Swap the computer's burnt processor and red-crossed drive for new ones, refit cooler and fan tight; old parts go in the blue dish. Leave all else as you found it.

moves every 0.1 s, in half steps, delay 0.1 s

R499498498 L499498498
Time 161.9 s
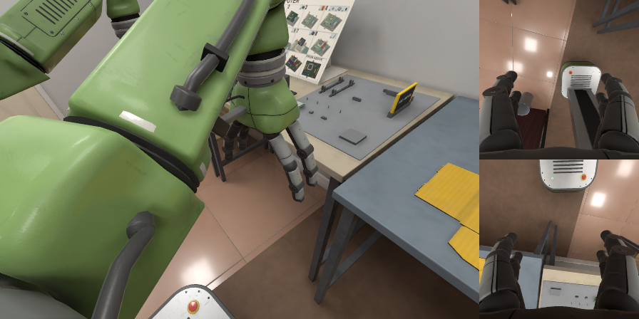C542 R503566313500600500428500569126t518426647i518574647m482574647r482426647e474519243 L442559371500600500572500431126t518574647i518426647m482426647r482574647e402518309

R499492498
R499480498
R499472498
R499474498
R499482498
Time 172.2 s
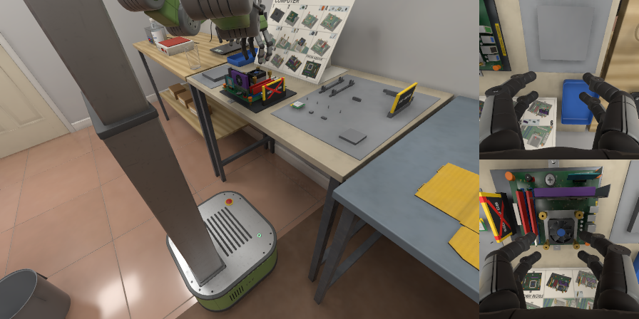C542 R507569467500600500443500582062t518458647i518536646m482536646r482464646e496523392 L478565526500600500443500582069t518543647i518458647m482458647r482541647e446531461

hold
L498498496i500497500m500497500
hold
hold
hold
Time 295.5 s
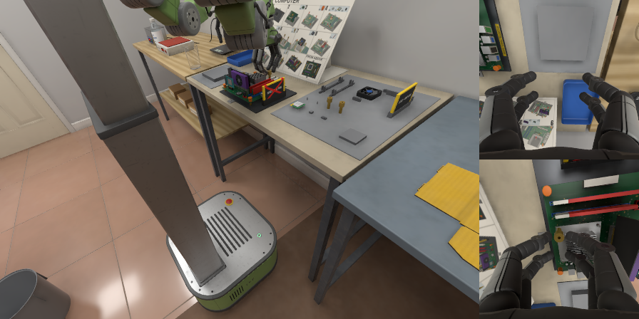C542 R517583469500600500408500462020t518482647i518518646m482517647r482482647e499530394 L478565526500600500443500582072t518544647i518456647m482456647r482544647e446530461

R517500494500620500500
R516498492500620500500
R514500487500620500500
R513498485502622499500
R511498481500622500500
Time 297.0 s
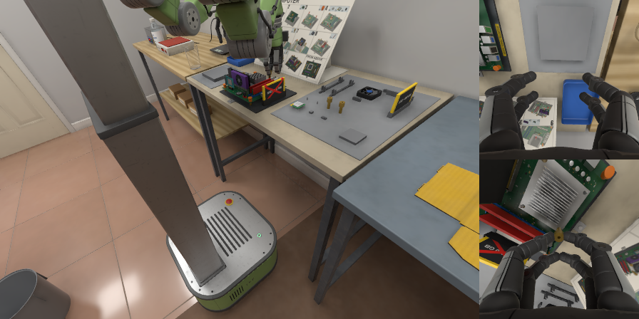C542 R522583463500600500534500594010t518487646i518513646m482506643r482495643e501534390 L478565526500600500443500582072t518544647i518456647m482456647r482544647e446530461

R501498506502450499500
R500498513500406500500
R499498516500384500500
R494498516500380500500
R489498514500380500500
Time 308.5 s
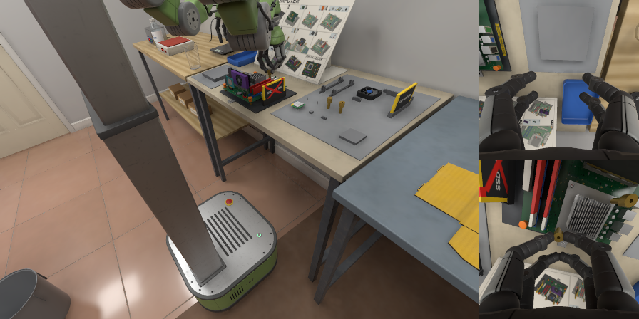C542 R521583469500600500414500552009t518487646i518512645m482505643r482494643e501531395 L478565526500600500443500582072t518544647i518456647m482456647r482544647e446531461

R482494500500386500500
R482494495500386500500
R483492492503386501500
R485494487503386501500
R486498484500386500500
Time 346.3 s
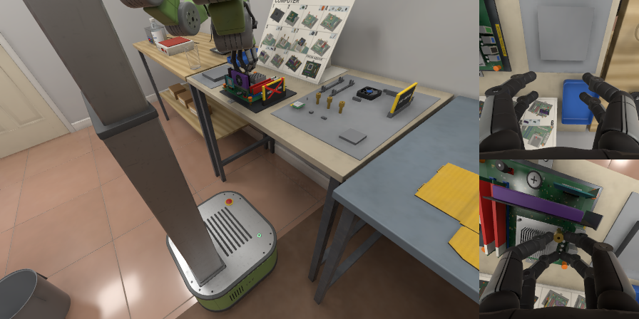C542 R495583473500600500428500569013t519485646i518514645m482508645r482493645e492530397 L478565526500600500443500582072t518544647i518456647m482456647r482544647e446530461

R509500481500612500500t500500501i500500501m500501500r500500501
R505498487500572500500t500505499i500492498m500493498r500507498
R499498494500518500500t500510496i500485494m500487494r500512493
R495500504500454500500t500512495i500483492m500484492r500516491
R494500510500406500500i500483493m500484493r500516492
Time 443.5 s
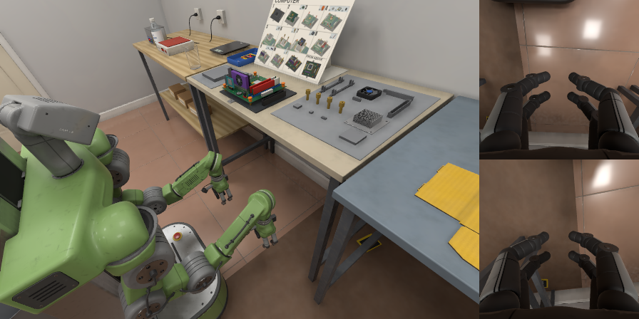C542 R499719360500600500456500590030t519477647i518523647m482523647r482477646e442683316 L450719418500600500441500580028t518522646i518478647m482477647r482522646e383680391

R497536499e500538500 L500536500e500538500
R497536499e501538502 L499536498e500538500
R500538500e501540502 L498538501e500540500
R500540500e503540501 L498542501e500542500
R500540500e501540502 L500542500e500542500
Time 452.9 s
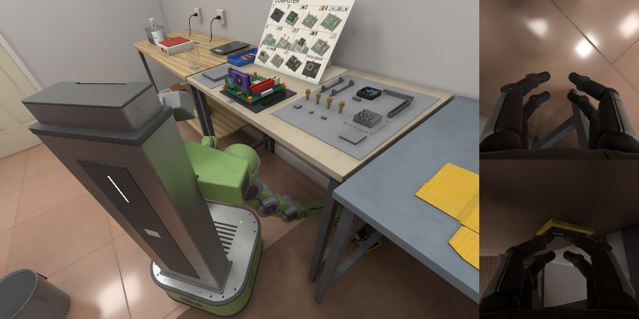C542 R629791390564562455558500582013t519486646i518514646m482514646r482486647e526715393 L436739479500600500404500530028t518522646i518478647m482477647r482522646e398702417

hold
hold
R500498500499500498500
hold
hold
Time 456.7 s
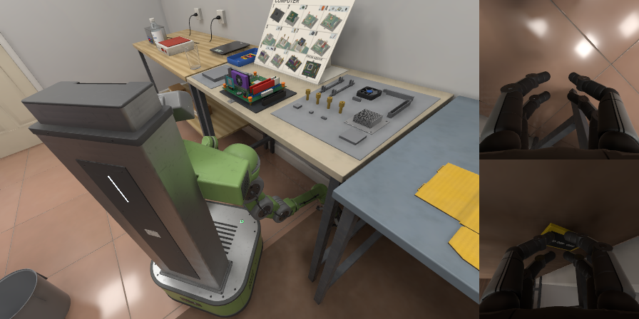C542 R607793415548582467557500582014t518486646i518516647m482514646r482486647e515718396 L436739479500600500404500530028t518522646i518478647m482477647r482522646e398701417

R486496513
R496496506501500502500
hold
hold
R516492488504500505500
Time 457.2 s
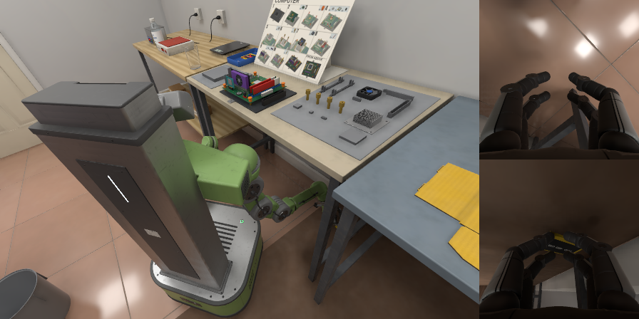C542 R603792419543585469557500582013t518486646i518515647m482514646r482486647e515718396 L436739479500600500404500530028t518522646i518478647m482477647r482522646e398701417

R531488477508500507500
R537490471508502507500
R533500471506500508500
R529504477506500508500
R525506482505500506500
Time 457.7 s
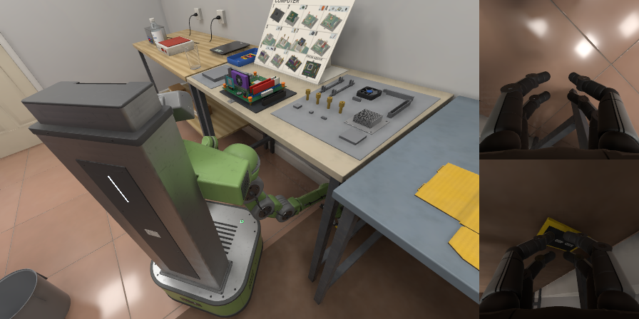C542 R610791413538588473558500582013t518486646i518515647m482514646r482486647e521716395 L436739479500600500404500530028t518522646i518478647m482477647r482522646e398701417

R515502489
R505500496
hold
hold
hold
R500502500
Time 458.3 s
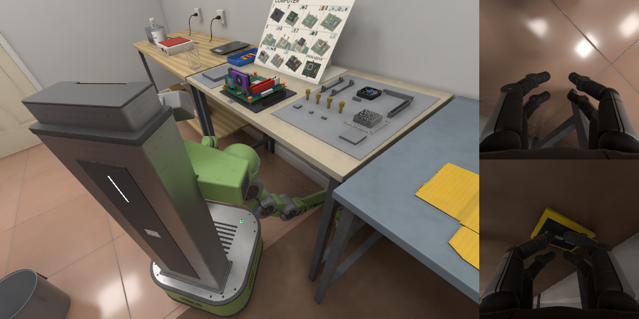C542 R613793411536590475558500582013t518486646i518515647m482514646r482486647e525714394 L436739479500600500404500530028t518522646i518478647m482477647r482522646e398701417

R500506500
R500506500
R498506501
R497508499
R500498500
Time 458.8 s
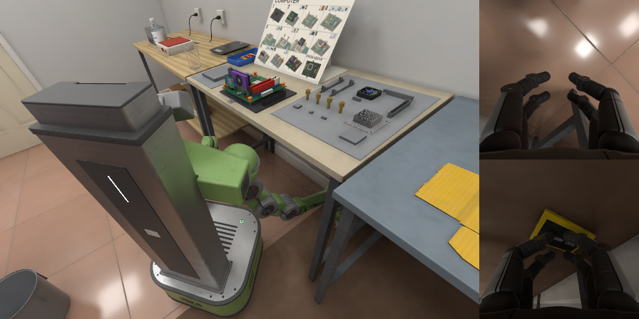C542 R614794411536590475558499582013t518485646i518514646m482514646r482486647e525714395 L436739479500600500404500530028t518522646i518478647m482477647r482522646e398701417

R499498498
hold
hold
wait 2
R491500500t500500501
R484500499
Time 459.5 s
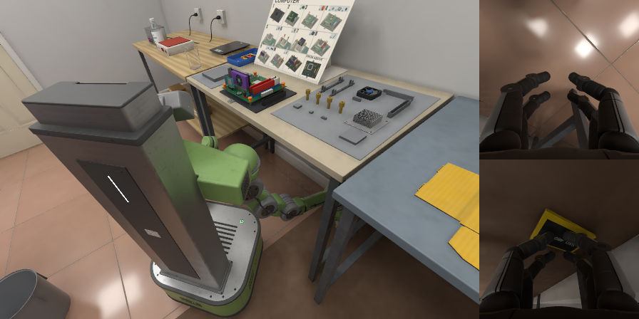C542 R614794411536590475558500582012t518486646i518514646m482514646r482486647e525714395 L436739479500600500404500530028t518522646i518478647m482477647r482522646e398701417

R479500499i500500501
R477500498502500504500
R472502498503500505500
R470502497503500507500t500499500
R470502497504500509500t500499500i500500499
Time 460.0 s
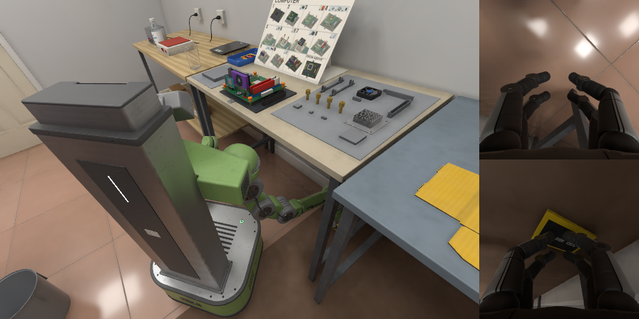C542 R608793411534591476557500582012t518486647i518514647m482514646r482486647e520717393 L436739479500600500404500530028t518522646i518478647m482477647r482522646e398701417

R471502496506500508500t500499500
R470502497506500508500i500501500
R470502497506500508500
R471502496504500509500
R474500497503502507500
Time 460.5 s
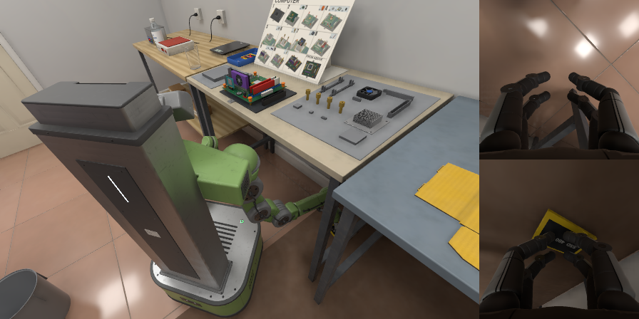C542 R600794410527594481557500582012t518486647i518514646m482514646r482486647e515719390 L436739479500600500404500530028t518522646i518478647m482477647r482522646e398701417

R481500498503500505500
hold
hold
Rt501499500
R500498500
R500488500502502499500
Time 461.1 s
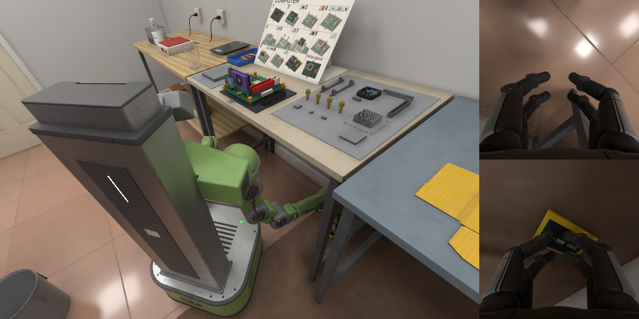C542 R597794410524596483557501582013t519486647i518514646m482514646r482486647e513720389 L436739479500600500404500530028t518522646i518478647m482477647r482522646e398701417

R501476502504508500500t500496500i500503500m500503500r500497500
R505474502515532508500t499492500i500508500m500509500r500492500
R508480503528560518500t499487500i500513500m500514500r500486500
R509486505532576525500t500485500i500516500m500517500r500483500
R507488506527572525500t500484500i500518500m500518500r500482500
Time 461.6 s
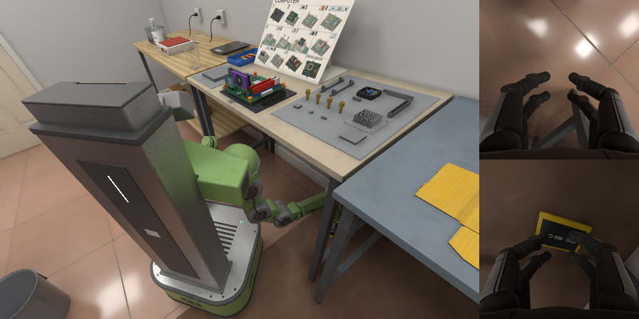C542 R597790411512599491579496561034t518474647i518524647m482525647r482476647e518718388 L436739479500600500404500530028t518522646i518478647m482477647r482522646e398701417

R506490504517546516500t500483500i500518500m500518500r500482500
Rt500483500i500519500m500518500r500482500
Rt500483500i500519500m500518500r500482500
Rt500483500i500518500m500518500r500482500
Rr500487499
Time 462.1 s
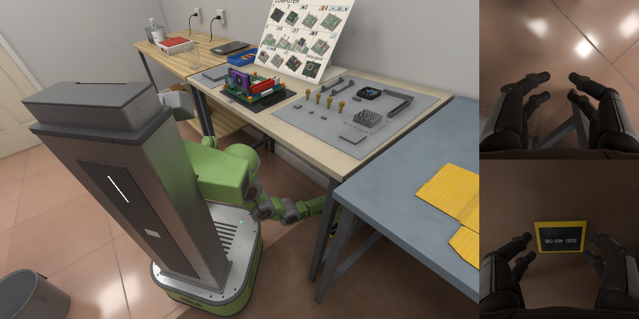C542 R598789412500600500593500536090t518447647i518553647m482552647r482448647e525714388 L436739479500600500404500530028t518522646i518478647m482477647r482522646e398701417

hold
hold
Rr500499500
hold
hold
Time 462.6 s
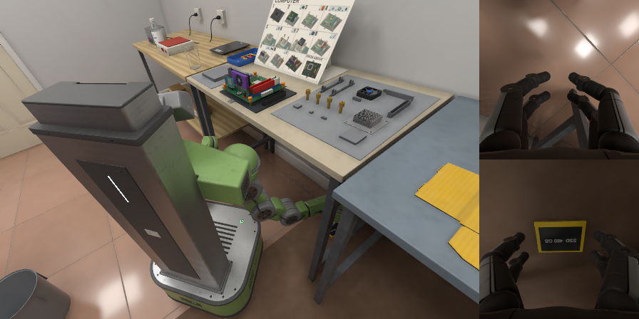C542 R598789412500600500593500537107t518438647i518561647m482561647r482438647e525714388 L436739479500600500404500530028t518522646i518478647m482477647r482522646e398701417

hold
R502512499
R503526501
R503530501500502500500
R502524499
R502520499
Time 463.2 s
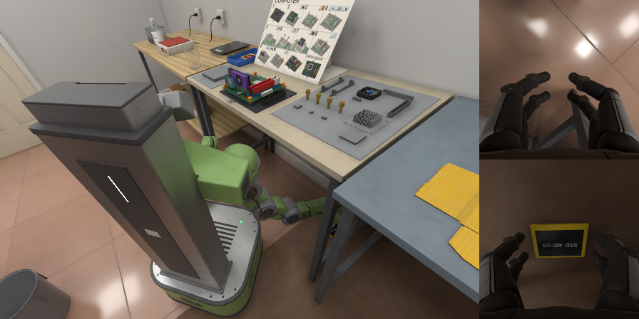C542 R598794412500600499593500536107t518438647i518561647m482562647r482438647e527714389 L436739479500600500404500530028t518522646i518478647m482477647r482522646e398701417

R500516500502500499500
hold
hold
R500498500
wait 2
R500500500
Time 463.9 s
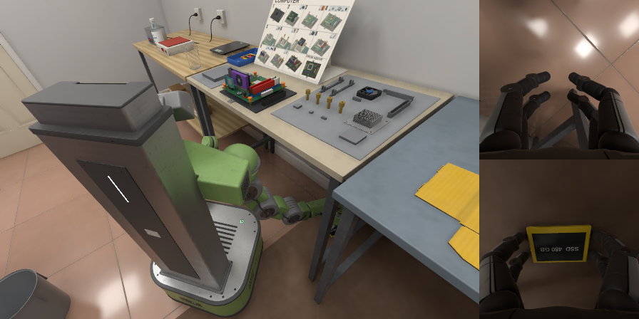C542 R599797412500600500593500536107t518438647i518561647m482562647r482438647e528713389 L436739479500600500404500530028t518522646i518478647m482477647r482522646e398701417

hold
R499502498
hold
R499502498
Rt500503500i500498500m500498500r500503500
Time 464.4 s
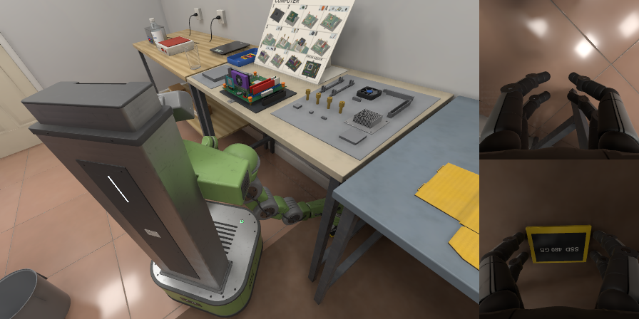C542 R599798412500600500593500536107t518438647i518561647m482562647r482438647e528713389 L436739479500600500404500530028t518522646i518478647m482477647r482522646e398701417

Rt500505500i500493500m500492500r500508500
R498504501i500491500m500491500r500505500
Ri500496500m500495500r500506500
R497504499t500503500i500495500m500495500r500506500
hold
Rt500504500i500495500m500499500r500502501
Rt500502500i500494501m500494501r500507501
Rt500504500i500492501m500491501r500510501
hold
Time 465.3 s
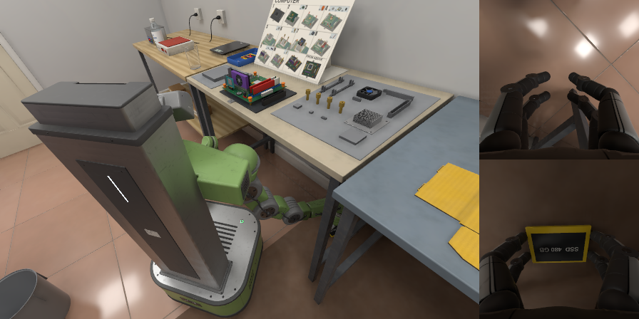C542 R599798412500600500593500536097t518443646i518556646m482556646r482443646e528713389 L436739479500600500404500530028t518522646i518478647m482477647r482522646e398701417

hold
Rt500503501
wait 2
R497496499
R496488500
R498482501
R503478501
R500480500
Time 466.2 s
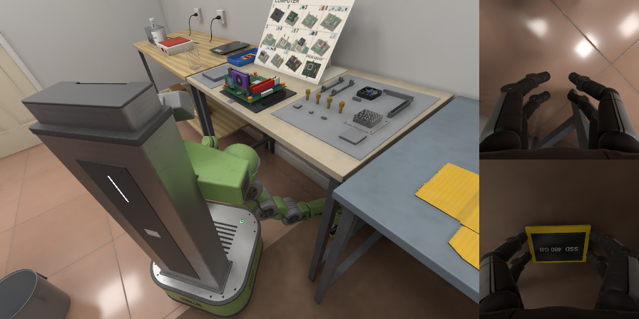C542 R599795412500600500593500536096t518443647i518555646m482555647r482444646e527714389 L436739479500600500404500530028t518522646i518478647m482477647r482522646e398701417

R500480500
R500480500
R502480499
hold
R500494500
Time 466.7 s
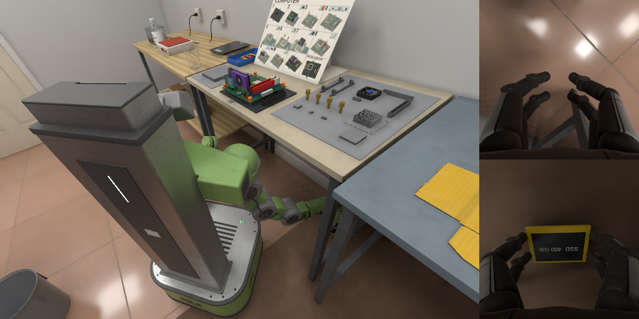C542 R599791412500600500593500536096t518443647i518555646m482555647r482444646e526714388 L436739479500600500404500530028t518522646i518478647m482477647r482522646e398701417

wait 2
Rt500505500i500491501m500490501r500511501
Rt500510501i500485501m500484501r500517501
Rt500511501i500483501m500483501r500519501
hold
Rt500511500i500482500m500483500r500518500
Rt500498499i500507499m500508499r500492500
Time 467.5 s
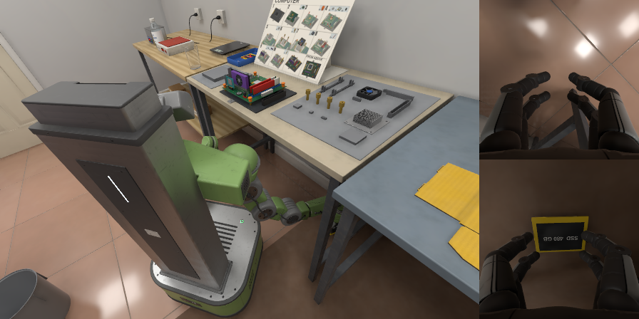C542 R599791412500600500593500536072t518453648i518541647m482541647r482460647e526714388 L436739479500600500404500530028t518522646i518478647m482477647r482522646e398701417

Ri500511499
hold
hold
R499500503m500501500
R498502505t500498500i500502500m500502500r500498500
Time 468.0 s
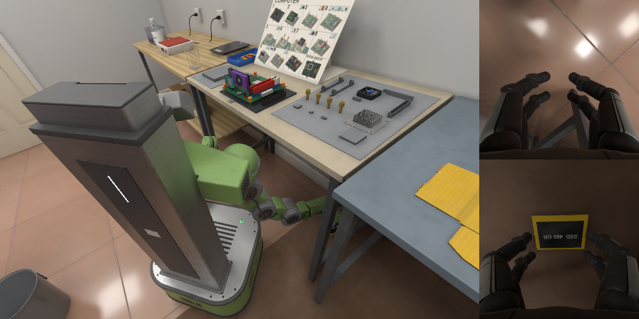C542 R599791412500600500593500536084t518450647i518550646m482550647r482450647e526714388 L436739479500600500404500530028t518522646i518478647m482477647r482522646e398701417

R499502507t500494500i500506500m500506500r500494500
R499502507t500498500i500502500m500502500r500498500
R499502507t500495500i500506500m500506500r500494500
R499502507t500499500i500502500m500502500r500498500
R499502507t500494500i500507500m500507500r500493500
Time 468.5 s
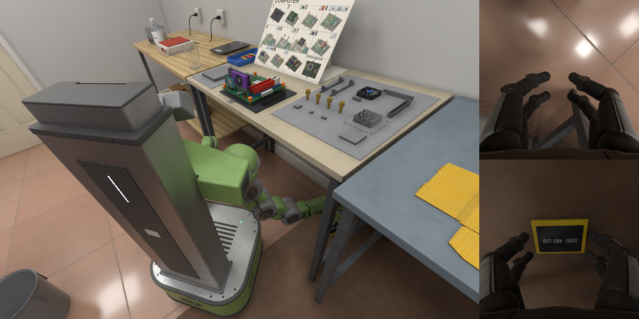C542 R598792413500600500593500536095t518444647i518555647m482555647r482445647e527714389 L436739479500600500404500530028t518522646i518478647m482477647r482522646e398701417

R498504505t500499500i500502500m500501500r500499500
R499510503t500495500i500505500m500505500r500495500
R501514502r500496499
R500518500
R498518501
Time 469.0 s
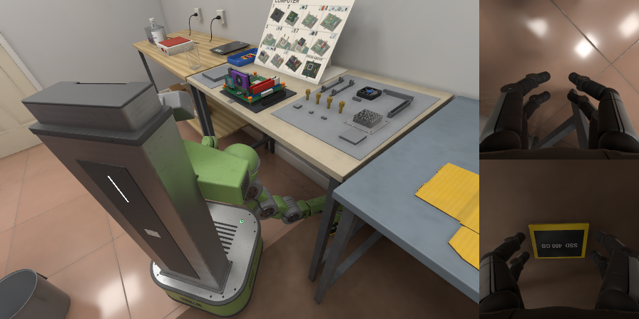C542 R598795415500600500593500536106t518439647i518561647m482561647r482439647e527713390 L436739479500600500404500530028t518522646i518478647m482477647r482522646e398701417

hold
hold
R500498500
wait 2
R500500500
R500502500
